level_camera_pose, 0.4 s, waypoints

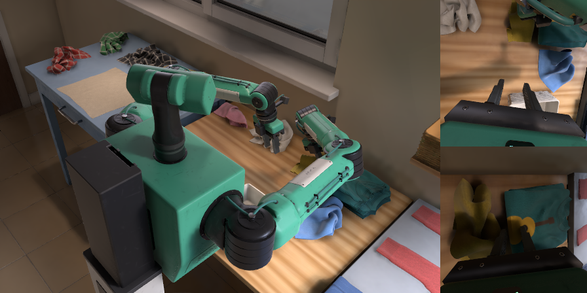R 398 1049 1212, 41 88 -23, 62 -45 -64, 30. L 178 928 1168, 19 98 -1, 52 -11 -84, 42. Base. Camera 1114, 0 62 78, 100 0 0
R599762553541588477562455436030 L545732542519598499552489416042 B500500500

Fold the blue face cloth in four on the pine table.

R597758556539590479562457435030
